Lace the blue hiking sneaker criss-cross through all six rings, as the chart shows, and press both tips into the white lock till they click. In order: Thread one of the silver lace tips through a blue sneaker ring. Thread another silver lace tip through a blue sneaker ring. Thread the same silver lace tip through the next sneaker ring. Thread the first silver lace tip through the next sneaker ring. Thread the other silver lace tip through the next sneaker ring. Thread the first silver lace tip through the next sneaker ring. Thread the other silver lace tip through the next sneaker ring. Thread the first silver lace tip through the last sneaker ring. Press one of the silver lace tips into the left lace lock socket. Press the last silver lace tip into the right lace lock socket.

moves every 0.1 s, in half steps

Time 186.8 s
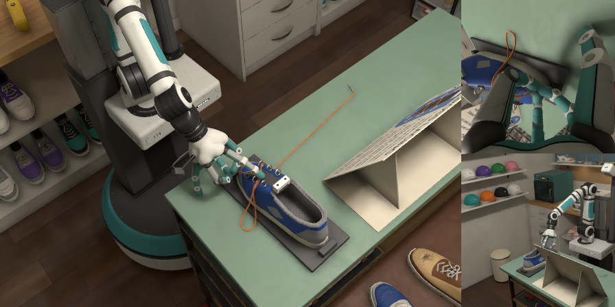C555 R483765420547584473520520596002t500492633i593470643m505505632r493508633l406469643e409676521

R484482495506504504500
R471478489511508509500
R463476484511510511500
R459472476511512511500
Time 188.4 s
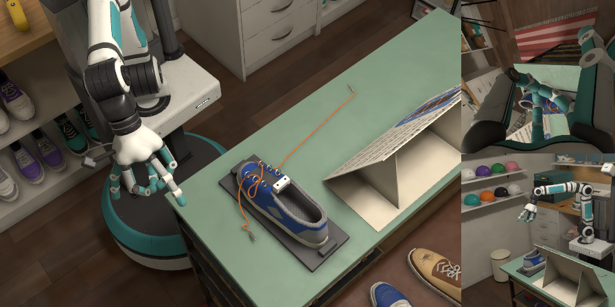C555 R447721385523587457547529584000t500493632i593470643m505504631r493507634l406469643e414675512

R439436447484506503500l500500501
R439438449484506503500l501500500
R439440451486506503500i499500500m497499499
R443442451486506501500l500500499
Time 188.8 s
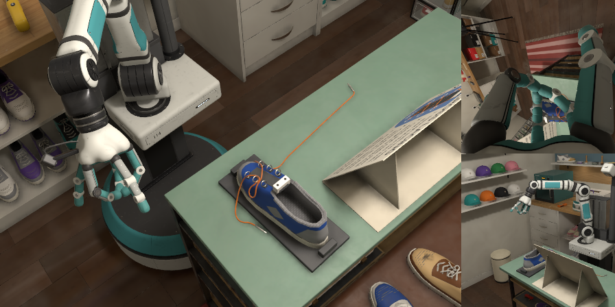C555 R432706372519582446550539577000t500493632i593470643m505505632r493507634l407470643e415676506

R456456462488506501500t500501499i502499499m498500499r503498497l497499499
R473472477492504502500i505498497l495499498
R487486491i506498497m498500500l495499497
Ri505499497r503498498l496499497
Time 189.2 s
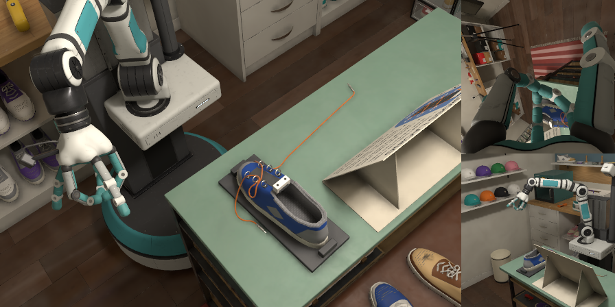C555 R426700367517580442551543574000t500493632i597468641m505505631r493507633l402468641e414676502

Rm498500500
R500498502i502499499
Rm499500499l499499499
Ri501500499l499499499
Ri501500499
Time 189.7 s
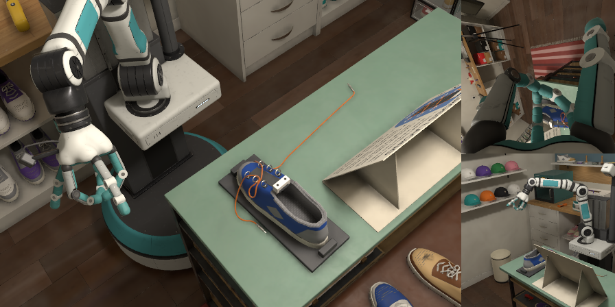C555 R427700367517580442551543574000t500493632i601467639m506505632r493507634l399467638e414676502

Ri501500499r502498498
hold
R500498502
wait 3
R510512507504502498500t500501499m499500500r502499498l499500499
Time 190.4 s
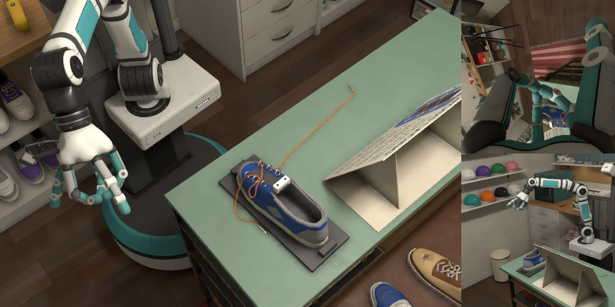C555 R427701368517580442552543574000t500493632i602467638m506505632r493507634l399467638e414676502

R527528517508502494500t500498500i505498496m501503501r500501499l494498496
R549550527516504491500t500494500i509497493m503505501r498504499l492498494
R568566535521506489500t500493501i510497492m503506501r498505500l492498494
R578576538525506489500i507498494r499504500l493498494
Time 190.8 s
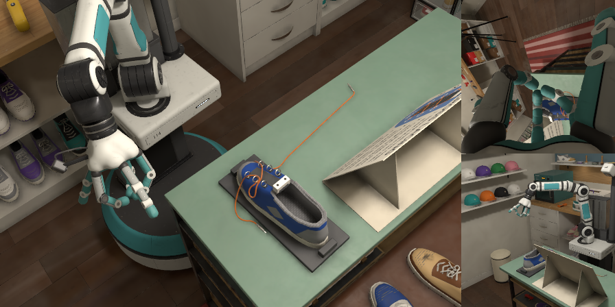C555 R439713374521585452557529577010t500487633i611464631m509510632r492510633l391465632e415676504

R580580542527506489500m500502500
R580582542527508489500
R578580542527508489500
R572576538526508493500
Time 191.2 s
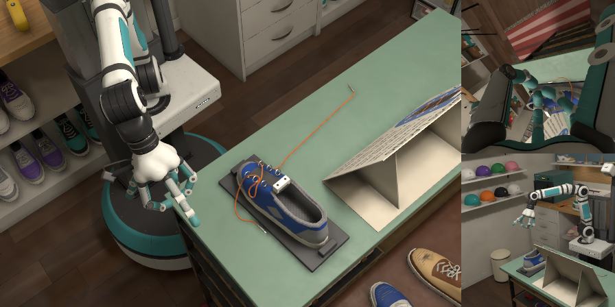C555 R455729383525591467563511577013t500486633i613464629m508511633r491512633l388464629e416676502

R568570535522506497500
R564570533522506501500
R560570531522506505500
R556572529520506507500
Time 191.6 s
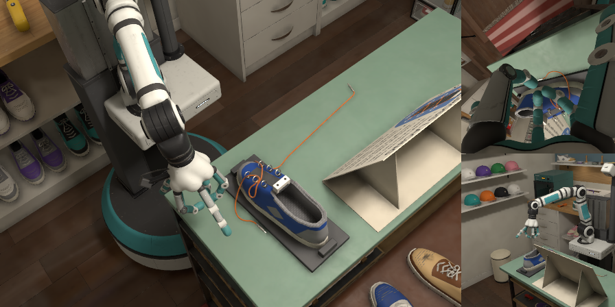C555 R472748391522596483567498574013t500486633i613464629m508511633r491512633l387464629e420677496

R555570527518506507500
R553566527518506509500
R549562525518506509500
R537548520514504505500
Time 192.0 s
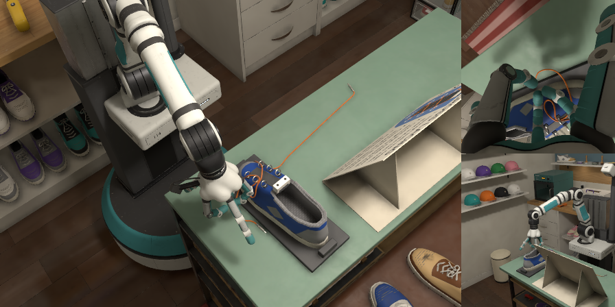C555 R483763397514599496571492570013t500486633i613464629m508511633r491512633l387464629e426679488

R523530513508502504500
R510512507
hold
hold
hold
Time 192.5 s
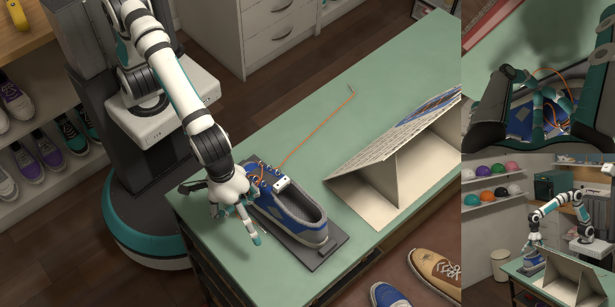C555 R486766398513599498572492569013t500486633i613464629m508511633r491512633l387464629e429680486

hold
hold
R496506500502504502500
R494516500506510504500
R492532498508516508500
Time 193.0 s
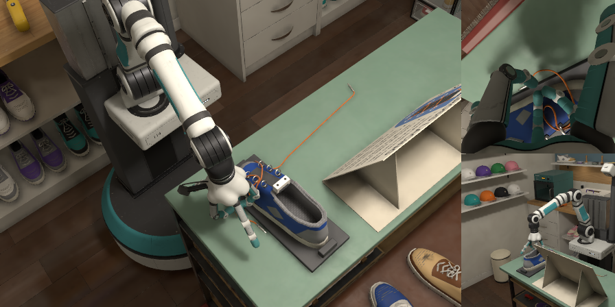C555 R485767398512599500574491567013t500486633i613464629m508511633r491512633l387464629e429681485

R490542499511518509500
R492540502508516508500
R496532504506512506500
R500524504
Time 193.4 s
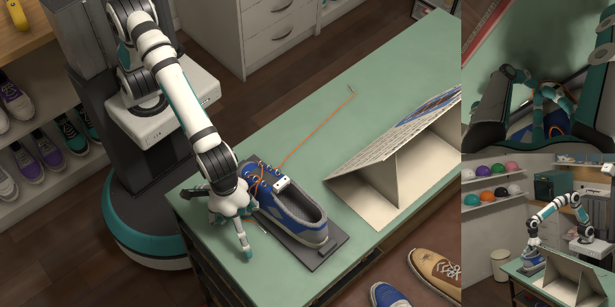C555 R484776398506600505582492557013t500486633i613464629m508511633r491512633l387464629e432683480

R500518504
R500512504
R500506502
R500506502m500501501
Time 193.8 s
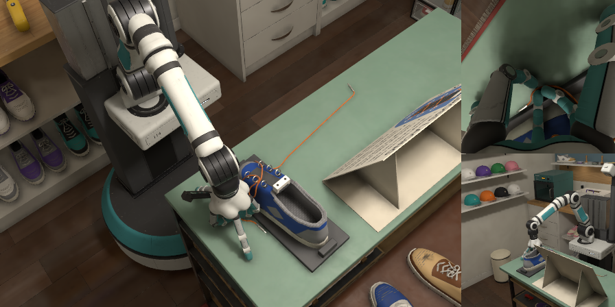C555 R484779399506600506582492556012t500486633i613464629m508510632r491512633l387464629e433684479

hold
Rt500504500m498499501r502497500
Rt500506500m497497501r503496500
Rr503496500
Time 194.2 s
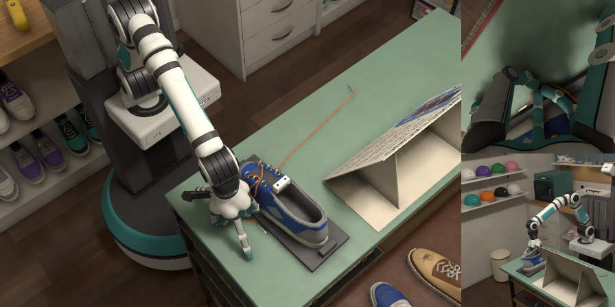C555 R484779399506600507582491556006t500490633i613464629m507509633r493509633l387464629e433684479

Rt500506499m497496500r504495499
Rt500506499m496496499r504495500
Rt500505500m496495500r505494501
Rt500505500m495495501r505494500
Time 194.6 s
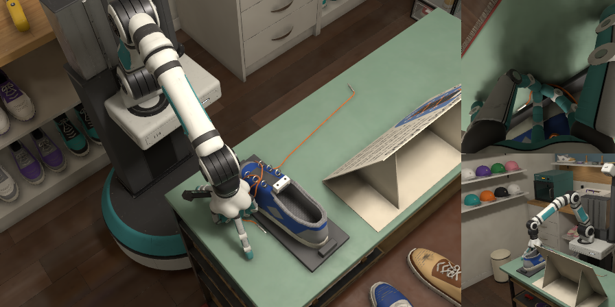C555 R485778399506600506582491556000t500495634i613464629m507507635r495506636l387464629e433684479

Rt500506500m494494500r506494498
Rm493494498r503498498
Rt500503497m495497497r503497498
Rt500505494i497501503m494495495r505494495l503501502
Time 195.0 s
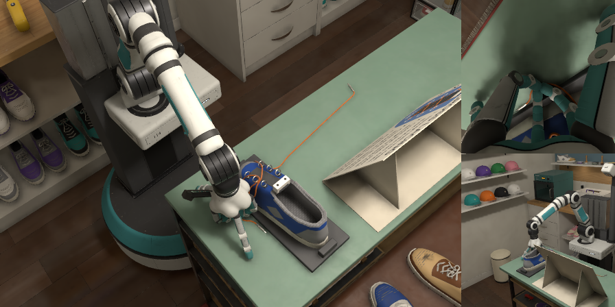C555 R484778399506600506582492556000t500495636i613464629m507506637r495506637l387464629e433684479

Rt500506493i494502505m493494494r506493495l505502505
Ri494502505m493494495l506502505
Ri494502505l506502505
R494508498i494502505l506502505
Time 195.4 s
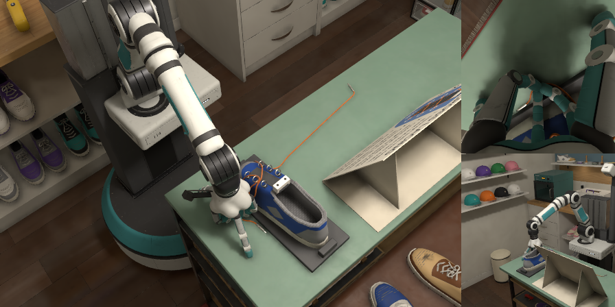C555 R485778399506600506582492556000t500495635i607465634m506505636r495505636l393466634e433684479

R492506496i494502505l506502505
R482504493500498502500i494502504l506502504
R470504492500496502500i494502504l507501504
R460502492498494502500i495501503l507501504
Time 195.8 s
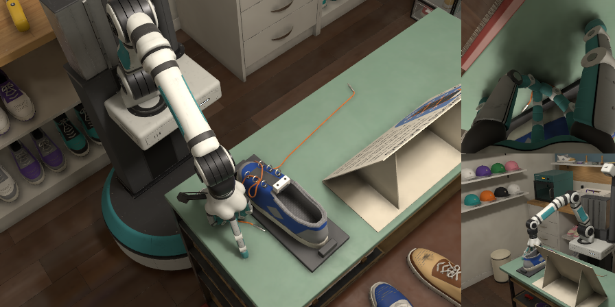C555 R481778397505600505581493558000t500495635i600468639m507505636r495505637l398468638e432683479

R454502496498492502500i494501503l507501504
R450502499496490504500
R448504501496488504500i495501503l506501503
R448504501496486504500i496500502l505501503
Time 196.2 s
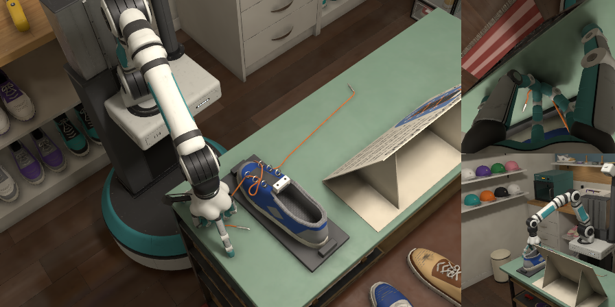C555 R470778397502600502576497565000t500495635i597470641m507505636r495505637l402469640e428682482

R448502501496486504500
R458502500498490502500
R470502500498494500500l504500503
R482504501498496500500i498499501l504500502
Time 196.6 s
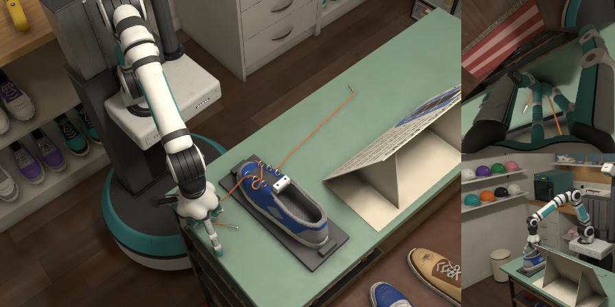C555 R463778397500600500572500570000t500495635i594470642m507505636r495505637l402469641e426681485

R492502502
Rl504500502
hold
hold
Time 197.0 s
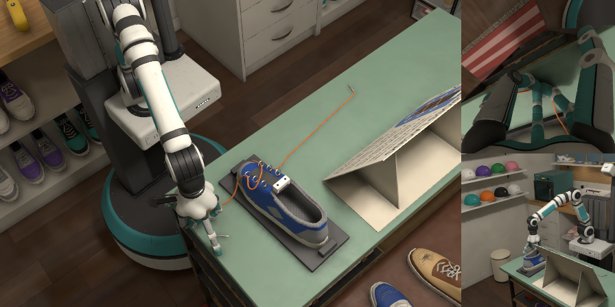C555 R463778397500600500571500570000t500495635i593470643m507505636r495505637l404469641e425680485

hold
hold
hold
Rt500504495i503499498m495497495r504496495l500499500
Rt500496498i511497494m499503497r500503497l496498497
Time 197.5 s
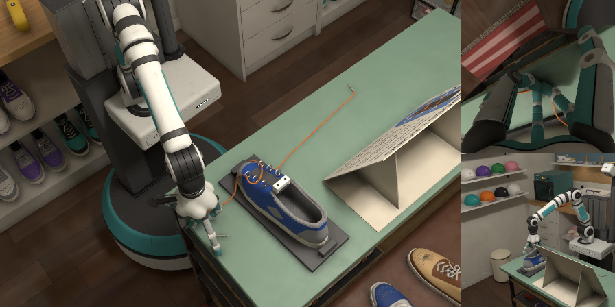C555 R463778397500600500571500570000t500495635i594470643m507505636r495505637l403469641e425680485

Rt500490498i513496492m503508498r496508497l487495491
Rt500489498i514495490m504510500r495510499l490496493
Rt500492500i510497491m503507499r497507499l488496490
Rr498503498
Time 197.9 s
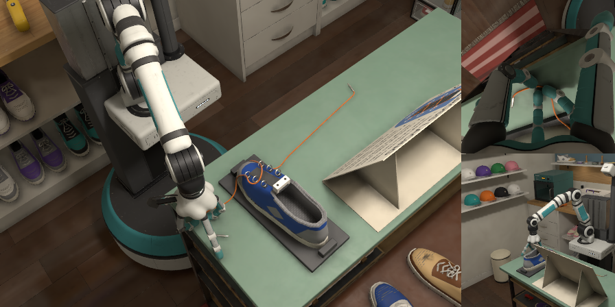C555 R462778397500600500572500570015t500485632i607465635m509512634r491512634l393465634e425680485

Ri504499496m500501498l495499496
Rr500500499
R498492502i502499498
R500484502500498500500
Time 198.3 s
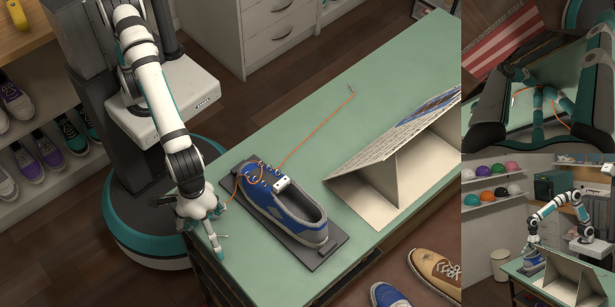C555 R462778397500600500572500570018t500483633i609465633m510514632r490514632l387463629e425680485

R516472501498490500500
R534464502496480498500i504499496
R552464505496468496500
R564468505494460494500
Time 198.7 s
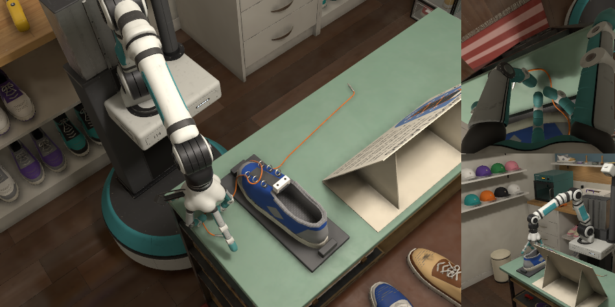C555 R470771397501600498560501580018t500483633i609465633m510514632r490514632l387464629e426680487

R558474503494466496500
R540482504496476496500
R520490503498486498500
R506494502
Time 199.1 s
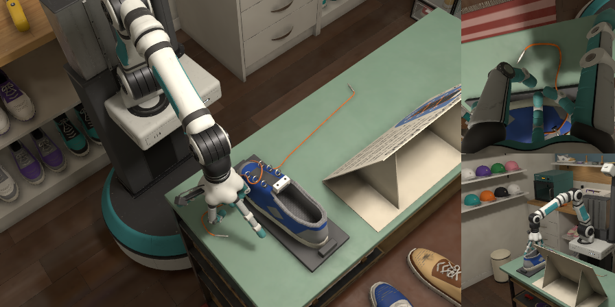C555 R480767398504600495543503590018t500483633i609465633m510514632r490514632l387464629e428680487

R500498500
hold
hold
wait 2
R494504492500496500500
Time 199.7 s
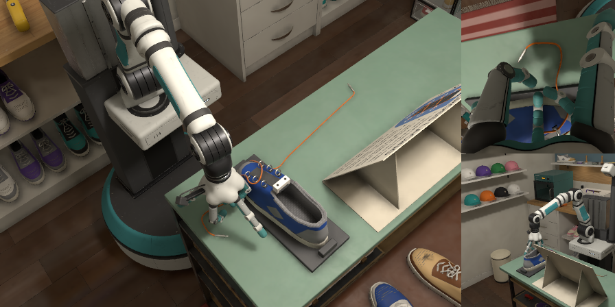C555 R480767398504600495543503590018t500483633i609465633m510514632r490514632l387464629e428680487

R487512483502490502500
R482522469504480504500
R478530461504474504500
R476534459504474504500
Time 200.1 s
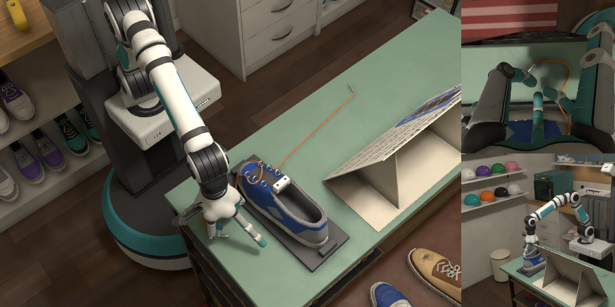C555 R477772391502600498530501595018t500483633i609465633m510514632r490514632l387464629e430683480

R476534463504476506500
R485528477502484504500
R493520490
R496512498
